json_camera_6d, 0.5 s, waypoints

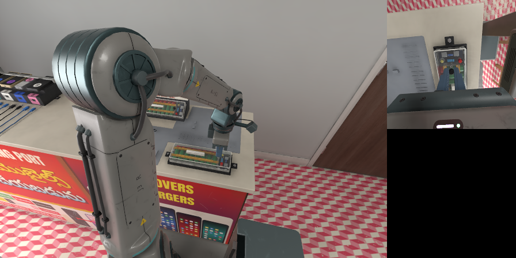R 93 82 675, 0 73 68, -22 67 -71, 11. Base. Head -77 42. Camera 583, 0 -74 -68
{"arm": {"position": [0.093, 0.082, 0.675], "rotation": [0.976, 0.148, -0.159, -0.217, 0.665, -0.714], "gripper": 0.011}, "base": [0.000, 0.000, 0.000], "head": [-1.351, 0.742]}

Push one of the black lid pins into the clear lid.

{"arm": {"position": [0.093, 0.094, 0.687], "rotation": [0.976, 0.149, -0.158, -0.217, 0.666, -0.714], "gripper": 0.000}, "base": [0.000, 0.000, 0.000], "head": [-1.350, 0.742]}
